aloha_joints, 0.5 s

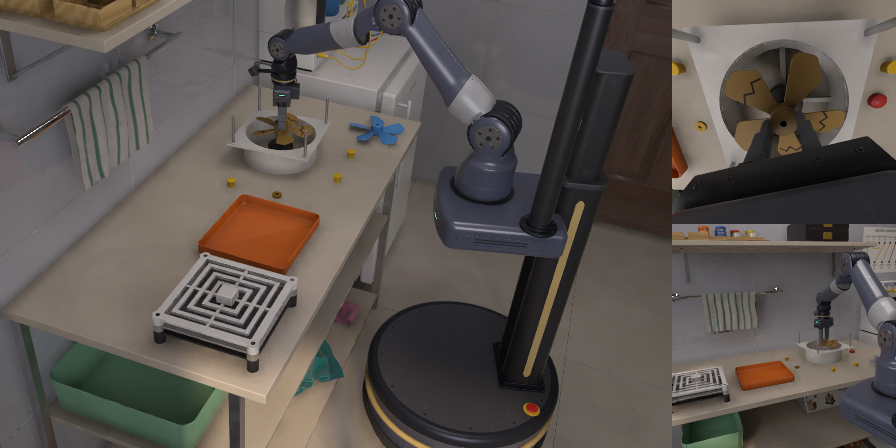R joints 21 55 57 0 68 -24, 602 -209 110, 0 0 -100, 6 -100 0, 34. Torso joints 501. Base. Camera 402 1614 1087, 1 -81 -58, -100 -6 7
[0.368, 0.960, 1.003, 0.001, 1.179, -0.424, 0.31, 0.501, 0.000, 0.000, 0.000]

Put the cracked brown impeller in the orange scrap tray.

[0.269, 0.805, 0.986, 0.008, 1.354, -0.386, 0.00, 0.501, 0.000, 0.000, 0.000]
